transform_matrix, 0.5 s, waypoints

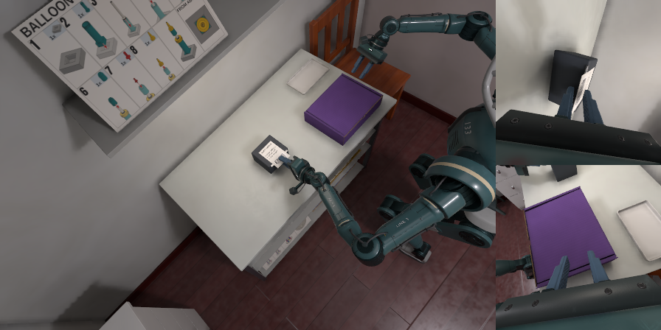R 584 -94 145, 13 63 -77, 98 -19 1, 35. L 596 402 77, 94 -3 -34, 34 0 94, 18. Base. Camera 138 767 1247, 43 -19 -88, -72 -67 -20
right matrix: 0.145 0.981 0.128 0.584 0.754 -0.194 0.628 -0.094 0.641 0.006 -0.768 0.145; gripper: 0.035
left matrix: 0.028 0.342 0.939 0.596 1.000 0.003 -0.031 0.402 -0.013 0.940 -0.342 0.077; gripper: 0.018
base: 0.000 0.000 0.000

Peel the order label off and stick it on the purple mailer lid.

right matrix: 0.145 0.981 0.129 0.584 0.754 -0.194 0.628 -0.094 0.641 0.006 -0.767 0.145
left matrix: 0.026 0.342 0.939 0.597 1.000 0.003 -0.029 0.402 -0.012 0.940 -0.342 0.077; gripper: 0.000
